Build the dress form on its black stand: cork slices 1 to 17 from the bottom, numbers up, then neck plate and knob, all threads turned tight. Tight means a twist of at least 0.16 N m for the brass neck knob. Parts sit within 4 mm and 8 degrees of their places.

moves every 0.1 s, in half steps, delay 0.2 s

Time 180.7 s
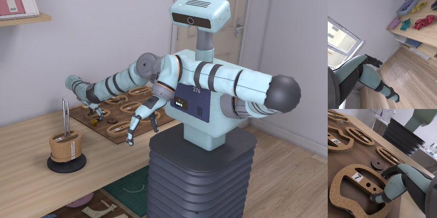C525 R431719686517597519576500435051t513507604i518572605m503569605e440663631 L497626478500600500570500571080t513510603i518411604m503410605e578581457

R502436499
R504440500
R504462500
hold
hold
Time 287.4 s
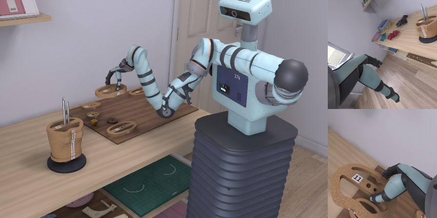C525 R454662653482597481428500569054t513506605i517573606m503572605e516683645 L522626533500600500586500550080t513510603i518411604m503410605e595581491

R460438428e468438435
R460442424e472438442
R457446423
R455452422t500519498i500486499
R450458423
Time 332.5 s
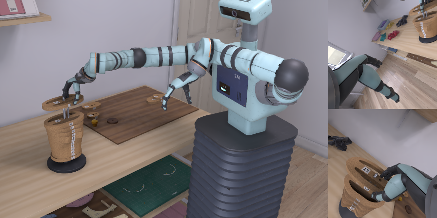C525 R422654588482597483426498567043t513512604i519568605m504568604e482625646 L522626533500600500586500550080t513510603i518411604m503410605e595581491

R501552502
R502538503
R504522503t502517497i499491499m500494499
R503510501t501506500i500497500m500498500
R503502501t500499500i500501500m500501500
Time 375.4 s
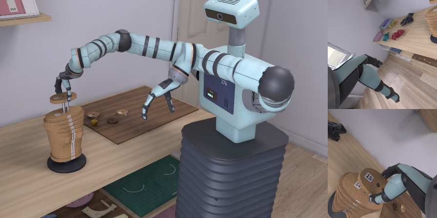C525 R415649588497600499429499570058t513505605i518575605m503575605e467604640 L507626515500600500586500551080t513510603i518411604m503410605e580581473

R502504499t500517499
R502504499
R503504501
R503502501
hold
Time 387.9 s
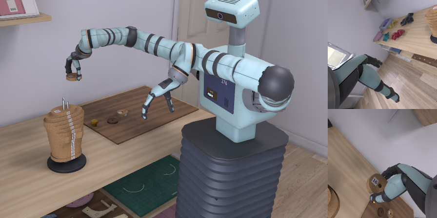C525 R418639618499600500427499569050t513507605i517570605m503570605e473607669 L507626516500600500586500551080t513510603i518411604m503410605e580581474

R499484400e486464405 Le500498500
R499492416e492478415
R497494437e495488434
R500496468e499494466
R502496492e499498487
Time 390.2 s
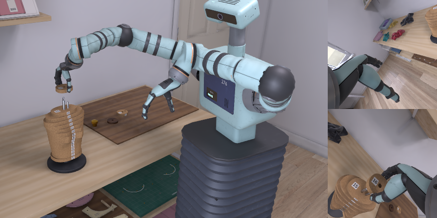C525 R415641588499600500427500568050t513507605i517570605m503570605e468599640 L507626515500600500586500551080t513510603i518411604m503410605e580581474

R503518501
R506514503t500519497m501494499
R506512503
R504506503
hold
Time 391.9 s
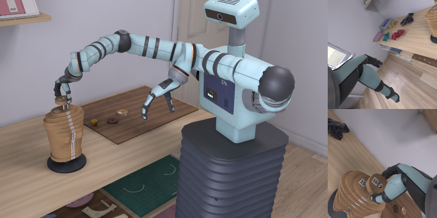C525 R415652587498600500427499568050t512507604i518570605m504570605e466605639 L507626515500600500586500551080t513510603i518411604m503410605e580581474

hold
R503506501
R503514501t502519498
R502520503500502500500
R502524503
R503522501500500500500
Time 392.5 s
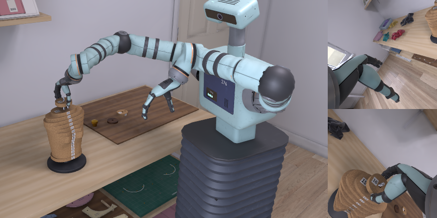C525 R415655587498600500427499568050t513507604i518570605m504570605e466606639 L507626515500600500586500551080t513510603i518411604m503410605e580581474

R503516501t500515499i499490499m500496499
R503506501t500505500i500497500m500498500
R503500501t500499500i500501500m500501500
Rt500499500m500502500
R503498501t500499500i500502500m500502500
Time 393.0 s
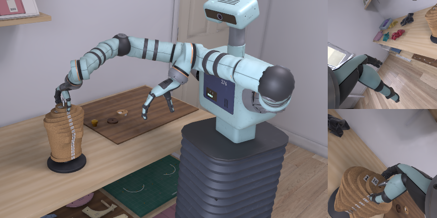C525 R415660587498600500427499568052t513506604i518571605m504571605e466609639 L507626515500600500586500551080t513510603i518411604m503410605e580581474

Rt500498500i500502500m500503500
Rt500494500i500506500m500505500
Ri500506500m500506500
hold
Rt499499500
Re497530499
Re497558502
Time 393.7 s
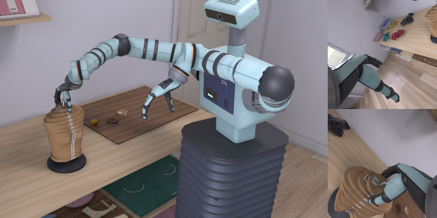C525 R415660587498600500427499568066t513500604i518578605m504578605e466609639 L507626515500600500586500551080t513510603i518411604m503410605e580581474

Re498568497
Re500570488
Re504568486
Re506566483
Re510566476
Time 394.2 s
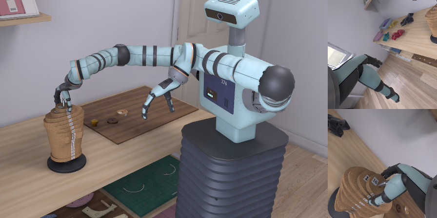C525 R415660587499600500427499568067t513500604i518578605m504579605e466622639 L507626515500600500586500551080t513510603i518411604m503410605e580580474

Re514564472
Re511548475
hold
hold
hold
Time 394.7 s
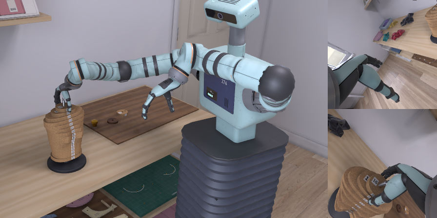C525 R415660587499600500427499568067t513500604i518578605m504579605e468637634 L507626515500600500586500551080t513510603i518411604m503410605e580580474

hold
R505472502
R505446502e486438508
R505434502e486420508
R505432504e491424505
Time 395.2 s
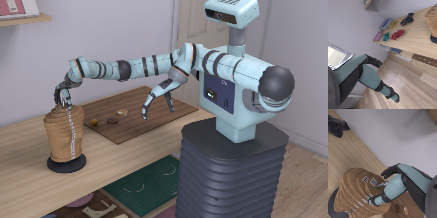C525 R415656587498600500427499568067t513500604i518578605m504579605e467636634 L507626515500600500586500551080t513510603i518411604m503410605e580581474

R506442515e496436518
R506460531t500501500e499452530
R505494559e503474558
R506524581e509488582
R506540593e516494590
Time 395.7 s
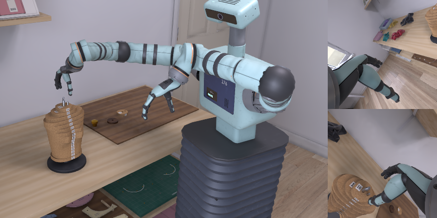C525 R415643592498600500427498568066t513500604i518578605m504579605e465617641 L507626515500600500586500551080t513510603i518411604m503410605e580581474

R508542596e520504585
R508544596
R508542592
R508542592
R510542593
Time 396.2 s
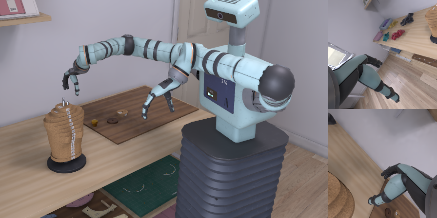C525 R417655618498600500427499568066t513500604i518578605m504579605e470616665 L507626516500600500586500551080t513510603i518411604m503410605e580580474

R517542591
R521542591
R527542590
R535544588501502497500
R542544584
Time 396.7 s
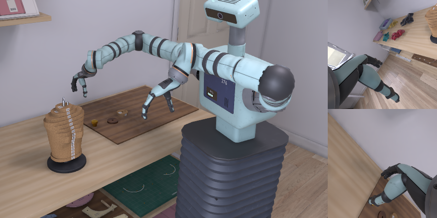C525 R420668643498600500427499568066t513500604i518578605m504579605e482616685 L507626516500600500586500551080t513510603i518411604m503410605e580580474

R545542580
R550540577
R558540575
R561540573
R563540572
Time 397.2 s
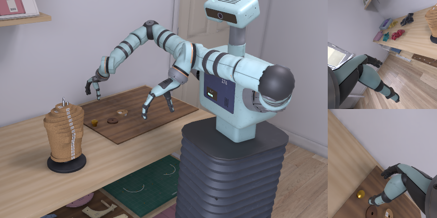C525 R432681666499600500427499569066t513500604i518578605m504579605e496605697 L507626516500600500586500551080t513510603i518411604m503410605e580580474

R562540571
R562540571
R563540572
R560540572
R550540561
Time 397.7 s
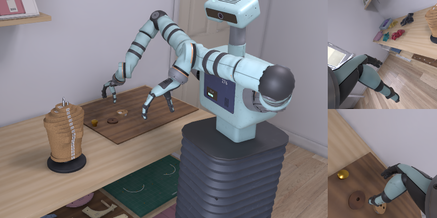C525 R449693686499600500427499569066t513500604i518578605m504579605e504593699 L507626516500600500586500551080t513510603i518411604m503410605e580580474

R540536551
R531530540502500499500
R522526531
R517526527
R514524524
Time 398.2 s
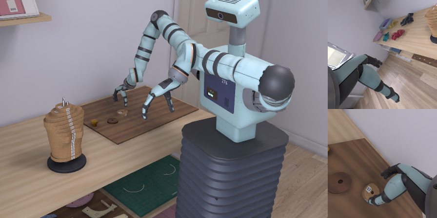C525 R460704701500600500427500569066t513500604i518578605m504579605e505593700 L507626516500600500586500551080t513510603i518411604m503410605e580581474

R508514514
hold
hold
hold
hold
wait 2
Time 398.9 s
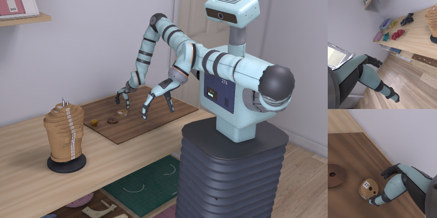C525 R462709705500600500427500569066t513500604i518578605m504579605e504597701 L507626516500600500586500551080t513510603i518411604m503410605e580581474

R502496499
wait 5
R502518499
R503538498
R503538498
R502526499t500504500i500497500m500497500
R502520499t500503500i500499500m500499500
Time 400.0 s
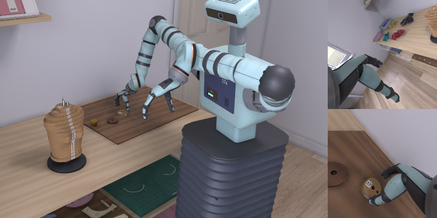C525 R462713704500600500427500569066t513500604i518578605m504579605e503601702 L507626516500600500586500551080t513510603i518411604m503410605e580581474

R503516498t500509500i500495500m500497500
R503508498t500501500i500499500m499500500
Rt500507500i500495500m500497500
Rt500498500i500499500m500498500
Rt500502500i500498500m500497500
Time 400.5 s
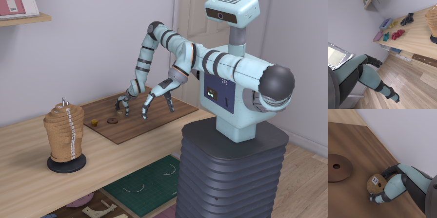C525 R462719704500600500427500569057t513506604i518575605m504576605e502607703 L507626516500600500586500551080t513510603i518411604m503410605e580581474

Rt500499500i500501500m500495500
Ri500501500m500495500
Ri500501500m500495500
Rt500504500i500498500m500499500
Rt500512500i500493500m500499500
Rt501519498i500489499m500497499
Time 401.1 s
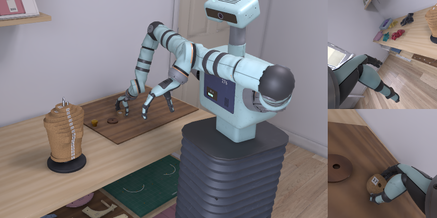C525 R462719704500600500427500569054t513506604i518574605m504570605e502607703 L507626516500600500586500551080t513510603i518411604m503410605e580581474

Rt501518498i500489500m500494499
Rt501518497i500488499m500491498
Rm500491499
hold
Ri499488499m500492499
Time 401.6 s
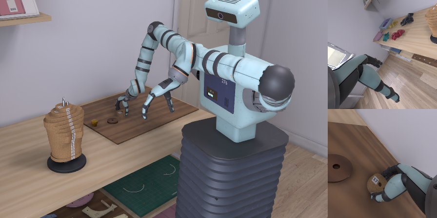C525 R462719704500600500427500569049t513510604i518571605m503571605e502607703 L507626516500600500586500551080t513510603i518411604m503410605e580581474

hold
hold
hold
hold
Re507504505
hold
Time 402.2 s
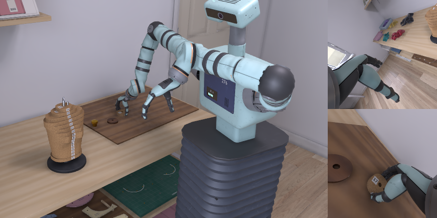C525 R462719704500600500427500569049t513509604i518571605m503571605e502607703 L507626516500600500586500551080t513510603i518411604m503410605e580581474

Re511508508
R501496497498500501500e518510513
Re519512514
R502498499e519514514
Re527520519
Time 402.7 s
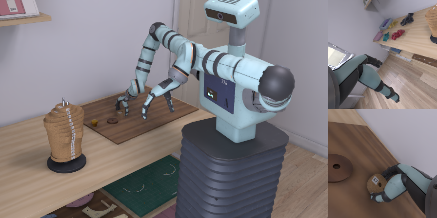C525 R462719704500600500428500569049t513509604i518571605m503571605e505609705 L507626516500600500586500551080t513510603i518411604m503410605e580581474

Re536526523
Re551538531
Re565550535
R502496499e573564533
Re582576528
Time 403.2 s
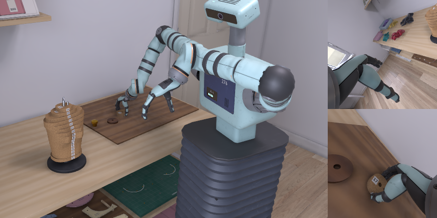C525 R462719704500600500428500569049t513509604i518571605m503570605e514614710 L507626516500600500586500551080t513510603i518411604m503410605e580581474

Re580586517
Re578594505
Re559582495
hold
R502498499e510516497
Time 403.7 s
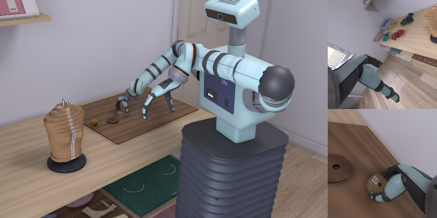C525 R462719704500600500428500569049t513509604i518571605m503570605e535635716 L507626516500600500586500551080t513510603i518411604m503410605e580581474

hold
hold
R502470499
R502442499
R495432496
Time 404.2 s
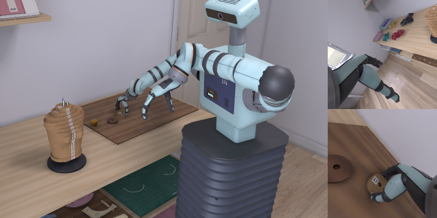C525 R462719704500600500428500569049t513509604i518571605m503570605e539640716 L507626516500600500586500551080t513510603i518411604m503410605e580581474

R485430490
R459434479e456462499
R434440468
R421442461
R419440461502498499500
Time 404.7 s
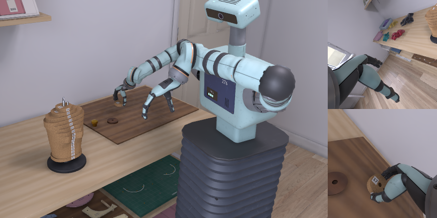C525 R457703702500600500428500569049t513509604i518571605m503570605e536630717 L507626516500600500586500551080t513510603i518411604m503410605e580581474

R419440461t500519498m501493499
R420438460
R423438456499500503500
R426436454
R434432447
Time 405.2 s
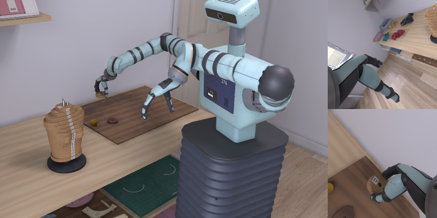C525 R434688691501600501427500568049t512509604i518571605m504571605e514621711 L507626516500600500586500551080t513510603i518411604m503410605e580581474

R446430441501500502500
R463430429
R478430419499498503500
R494432412
R509436410
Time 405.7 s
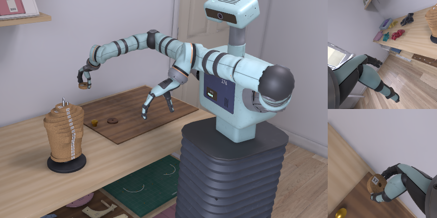C525 R417671676500600501427499569049t512509605i518571605m504571605e497618701 L507626516500600500586500551080t513510603i518411604m503410605e580581474

R523440409
R530442410
R533442411
R533444411
R529446408e459468447
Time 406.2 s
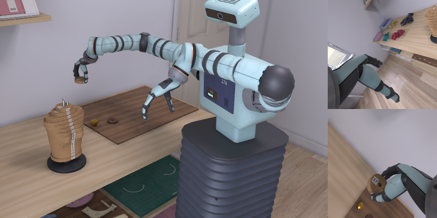C525 R420655652499600501427499568049t512509605i518571605m504571605e487619692 L507626516500600500586500551080t513510603i518411604m503410605e580581474

R525448406e459452438
R519452402e459450431
R508458399e461448421
R497466396500498500500e462454411
R488470397t502519497e470456405 Le500500500
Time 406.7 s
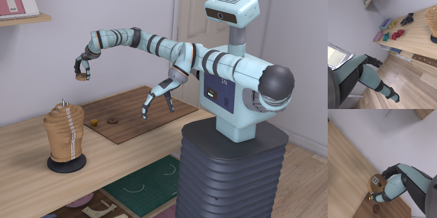C525 R426641626499600501427498568049t512509605i518571605m504571605e477609677 L507626516500600500586500551080t513510603i518411604m503410605e580580474

R478482398e476466399
R471486402e482472398 Le502500499
R473490419e489478410 Le496508497
R479494438e493494430
R490494466e496502461
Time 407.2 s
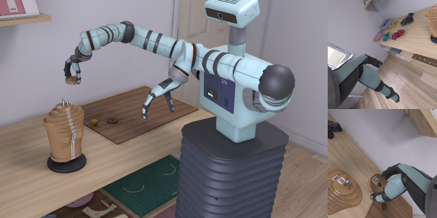C525 R421636598500600502426498568049t513509605i518571605m504571605e469598650 L507626515500600500586500551080t513510603i518411604m503410605e580580474

Re498500485
hold
R502496503
hold
hold
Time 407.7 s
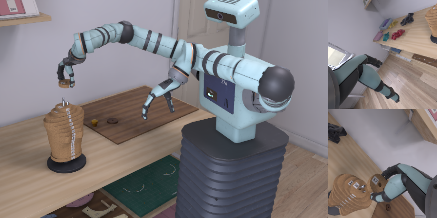C525 R418635590499600501426498567049t513509605i518571605m504571605e469596641 L507626515500600500586500551080t513510603i518411604m503410605e580581473

hold
R503498501
hold
hold
hold
hold
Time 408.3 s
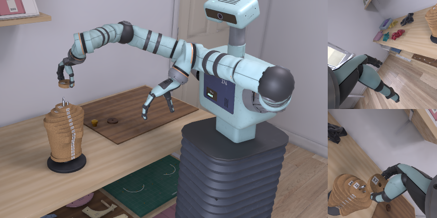C525 R418635590499600501426498567049t513509605i518571605m504571605e469596641 L507626515500600500586500551080t513510603i518411604m503410605e580581473

hold
R504498503
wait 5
R503496501
hold
hold
R492516490
R483536482501500497500
R488542486
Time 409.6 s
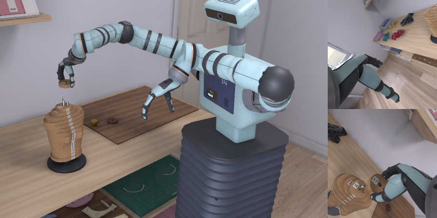C525 R418635590499600501426498567049t513509605i518571605m504571605e469596642 L507626515500600500586500551080t513510603i518411604m503410605e580581473

R494538494
R499528498
R503518501
R506514503
R506512503
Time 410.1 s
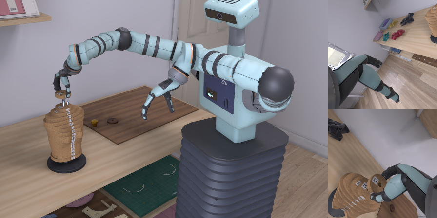C525 R415646587500600502426499567049t513509604i518571605m504571605e467602638 L507626515500600500586500551080t513510603i518411604m503410605e580581473

R504506503
hold
hold
hold
R503500501
